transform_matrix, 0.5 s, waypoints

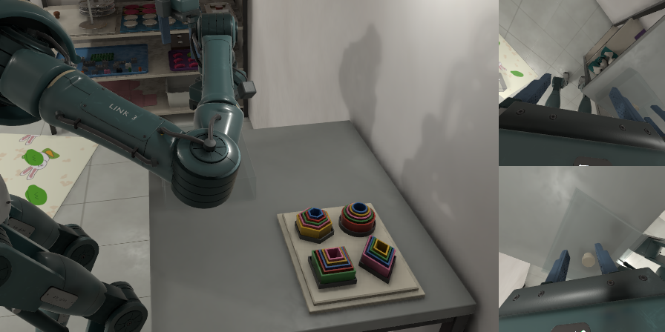R 371 -272 109, 1 3 -100, -98 -20 -1, 48. L 466 -5 187, 0 0 -100, 0 -100 0, 110. Base. Camera -113 -929 612, 53 62 -58, 76 -65 0
right matrix: 0.201 -0.980 0.008 0.371 -0.979 -0.201 0.028 -0.272 -0.025 -0.013 -1.000 0.109; gripper: 0.048
left matrix: 1.000 0.000 0.000 0.466 0.000 -1.000 0.001 -0.005 0.000 -0.001 -1.000 0.187; gripper: 0.110
base: 0.000 0.000 0.000

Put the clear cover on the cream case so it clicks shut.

right matrix: 0.294 -0.956 0.011 0.359 -0.956 -0.294 0.002 -0.230 0.001 -0.011 -1.000 0.109
left matrix: 1.000 0.000 0.000 0.466 0.000 -1.000 0.000 -0.005 0.000 0.000 -1.000 0.188
